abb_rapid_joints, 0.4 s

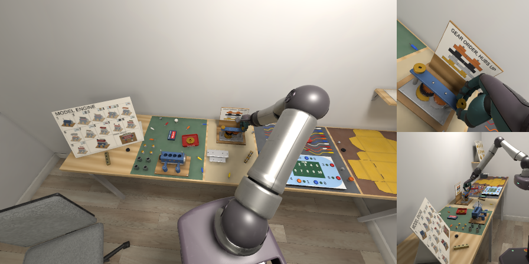R joints 49 59 18 88 53 4 -83, 573 -306 113, 0 1 -100, 98 -22 0, 15, tips 11 29 123, 24 57 124, 6 62 125, -10 40 63, -21 39 57. Torso joints 859. Base. Camera 16 133 879, 61 -16 -78, -25 -97 0
MoveAbsJ [49.4,58.6,17.9,87.7,52.6,4.5,-83.0], vmax, fine, tool0;
g_MoveTo 15.2;
Set_thumb [10.8,29.0,123.5];
Set_index [23.5,56.9,124.2];
Set_middle [6.2,61.6,124.9];
Set_ring [-9.5,40.3,63.0];
Set_little [-21.0,39.5,56.8];
Set_torso [859.0];
Set_base [0.0,0.0,0.0];

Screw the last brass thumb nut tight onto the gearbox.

MoveAbsJ [48.0,57.3,17.6,89.9,55.8,-1.6,-79.1], vmax, fine, tool0;
g_MoveTo 21.9;
Set_thumb [14.3,27.1,123.5];
Set_index [23.5,62.9,125.2];
Set_middle [6.2,61.8,124.7];
Set_ring [-9.6,40.3,64.2];
Set_little [-21.4,39.5,58.0];
Set_base [0.0,-0.1,0.0];
